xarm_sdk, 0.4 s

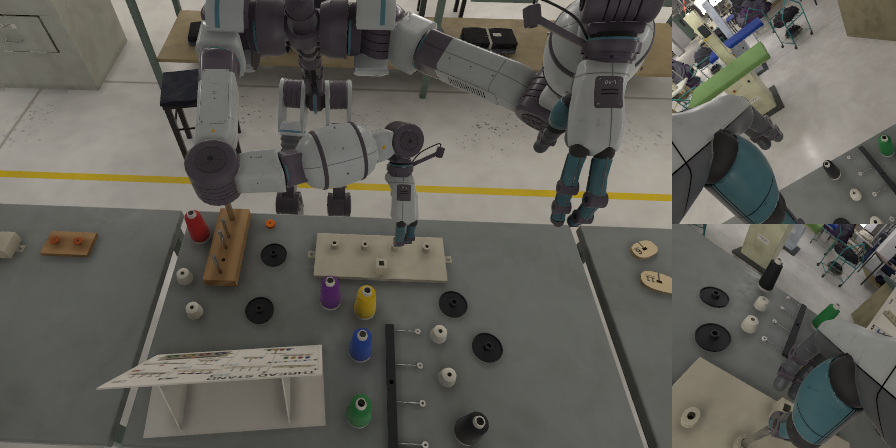R 527 282 911, -1 0 -100, 100 0 -1, 25, tips 22 36 152, 33 81 154, 9 82 154. L 739 442 1370, 0 0 -100, -100 0 0, 119, tips 21 14 152, 30 -130 154, 6 -130 154. Base. Camera 1183 134 1850, -58 -2 -81, -5 100 0
right.set_servo_cartesian([527.1, 282.3, 911.2, -179.5, -0.1, 89.9])
right.set_gripper_position(177)
right.move_thumb(21.7, 36.4, 152.3)
right.move_index(33.3, 81.3, 154.4)
right.move_middle(9.0, 81.6, 154.1)
left.set_servo_cartesian([738.7, 442.2, 1369.8, 179.8, -0.1, -90.0])
left.set_gripper_position(850)
left.move_thumb(21.5, 13.7, 151.9)
left.move_index(29.9, -129.7, 153.6)
left.move_middle(5.8, -130.2, 154.5)
base.move(0.0, 0.0, 0.0)

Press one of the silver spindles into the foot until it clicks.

right.set_servo_cartesian([526.9, 282.4, 900.6, -179.6, 0.1, 90.0])
right.set_gripper_position(202)
right.move_thumb(21.2, 33.3, 153.4)
right.move_index(34.0, 82.1, 154.3)
left.set_servo_cartesian([739.9, 442.9, 1369.0, 179.8, -0.2, -90.0])
base.move(0.1, 0.0, 0.0)
